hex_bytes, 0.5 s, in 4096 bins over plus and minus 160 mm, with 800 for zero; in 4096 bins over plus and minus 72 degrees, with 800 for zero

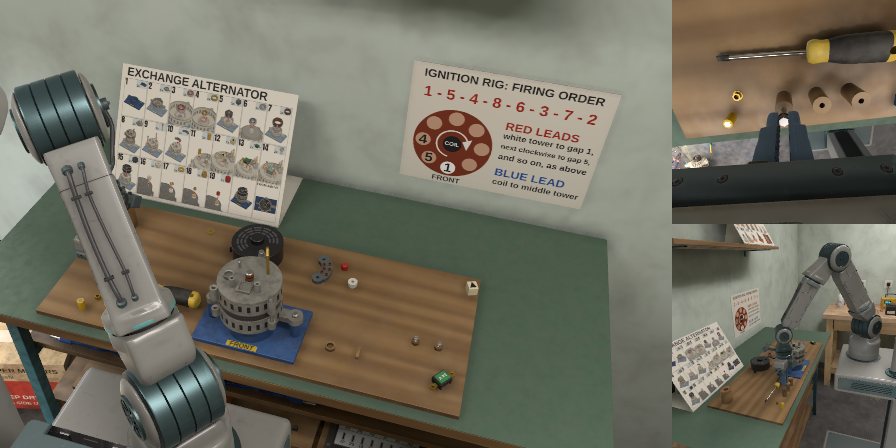R -372 999 921, 0 100 0, 96 0 -29, 9. Base. Camera 1087, 3 67 74, 100 -4 0

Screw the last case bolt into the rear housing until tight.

7FB84355480180076FFFF800800800
